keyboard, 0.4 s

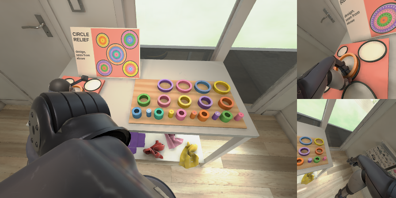R 405 262 143, 0 100 0, 76 0 66, 96, tips 15 -12 123, 21 106 124, 4 106 125, -13 107 122, -28 104 102. L -416 570 461, -4 100 6, 63 7 -78, 8, tips 15 -35 124, 24 -58 125, 7 -58 125, -10 -43 56, -22 -42 51. Base. Head 49 52. Camera 609, 0 79 62, 100 0 0

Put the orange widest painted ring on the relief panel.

L> d1 f1 j1 z12 thumb 0 10 1 index 0 -8 1 middle 0 -9 1 ring 0 0 2 little 0 1 1
